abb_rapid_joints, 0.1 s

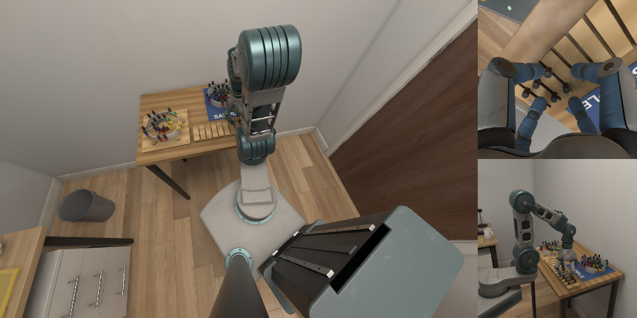R joints 33 -11 -8 140 3 48 -2, 409 -192 48, -2 -3 -100, 92 -39 0, 57, tips 0 -38 157, 39 0 158, 0 38 157, -39 0 158. Torso joints 511. Base. Camera -9 126 651, 37 -27 -89, -59 -81 0
MoveAbsJ [33.1,-10.6,-8.0,140.5,3.0,47.8,-1.7], vmax, fine, tool0;
g_MoveTo 57.5;
Set_thumb [0.0,-38.4,157.3];
Set_index [38.8,0.0,157.6];
Set_middle [0.0,38.1,157.3];
Set_ring [-38.6,0.0,157.6];
Set_torso [511.2];
Set_base [0.0,0.0,0.0];

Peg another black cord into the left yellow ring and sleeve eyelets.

MoveAbsJ [33.2,-10.6,-7.3,140.9,3.0,46.6,-1.7], vmax, fine, tool0;
g_MoveTo 57.4;
Set_index [38.6,0.0,157.6];
Set_middle [0.0,38.8,157.0];
Set_ring [-38.8,0.0,156.7];
